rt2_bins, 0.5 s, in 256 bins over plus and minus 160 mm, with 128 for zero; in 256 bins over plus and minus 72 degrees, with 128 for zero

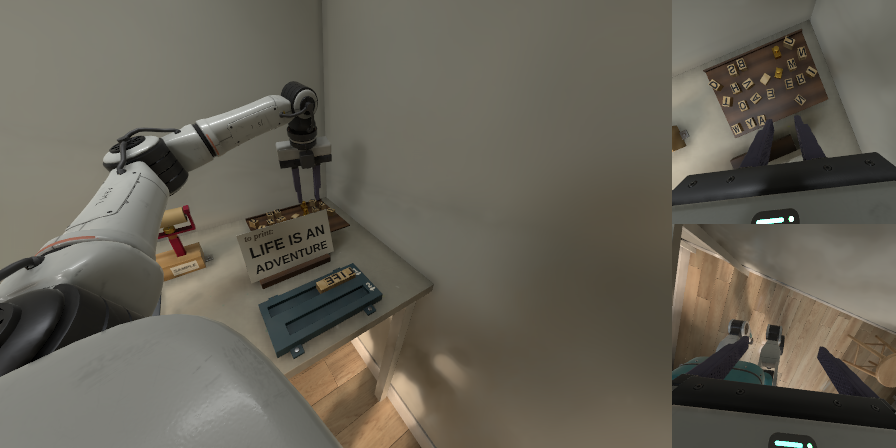R 273 -182 226, 0 0 -100, 0 -100 0, 128. L 491 541 158, 15 17 -97, 88 -47 5, 39. Base. Head 45 34. Camera 132 63 456, 58 59 -56, 71 -70 0

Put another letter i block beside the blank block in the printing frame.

0 128 128 128 128 128 128 0 160 170 73 134 123 69 178 128 128 128 128 128
